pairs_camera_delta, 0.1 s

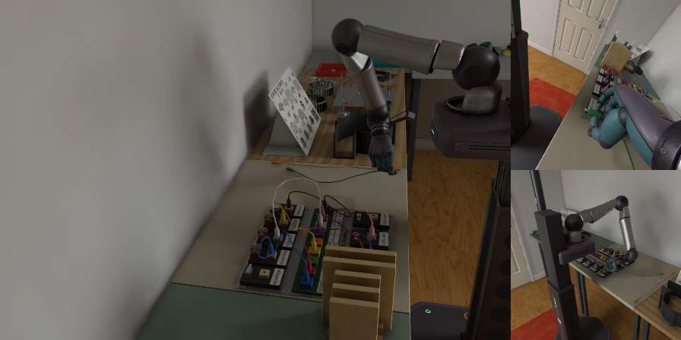R 441 18 1584, 22 96 19, -29 25 -92, 3, tips 18 33 106, 19 57 108, 6 45 63, -10 42 57, -22 42 51. Base. Camera 885, -6 -89 -46

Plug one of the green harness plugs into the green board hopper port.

position x=-32 y=+42 z=-77 rotation rx=-2.5 ry=+2.4 rz=+8.9 grip=-2 thumb thumb_x=+1 thumb_y=+6 thumb_z=-3 index index_x=+1 index_y=-8 index_z=-4 middle middle_x=+0 middle_y=+0 middle_z=+1 ring ring_x=+0 ring_y=+0 ring_z=+0 little little_x=+0 little_y=+0 little_z=+0 | base forward=+0 left=+0 turn_left=+0.0
